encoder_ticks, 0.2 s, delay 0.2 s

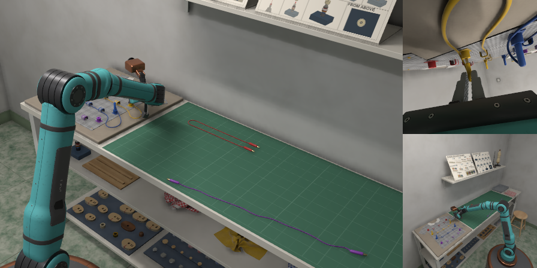R joints -23 14 105 78 56 -110, 709 478 77, 5 90 -42, -100 5 0, 8. Base. Camera -240 -1155 1054, 54 65 -53, 78 -62 4
1781,2213,3241,2937,2686,799,8,0,0,2048

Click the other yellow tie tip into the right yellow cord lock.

1781,2219,3247,2943,2684,787,0,0,0,2048
